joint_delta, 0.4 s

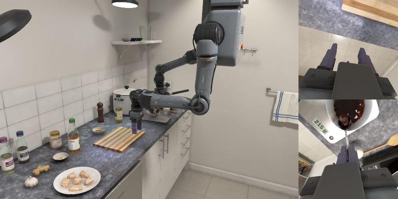R joints 52 35 -67 47 -71 -29 23, 525 -399 139, -5 -13 -99, 94 -33 0, 9. L joints -3 -2 7 99 -22 -95 20, 410 250 155, 0 0 -100, 8 -100 0, 55. Torso joints 770. Base. Camera -198 1371 708, 41 -87 -28, -90 -43 1

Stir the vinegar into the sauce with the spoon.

R536431470418505513497491 L500501499499500501501500 B500500500
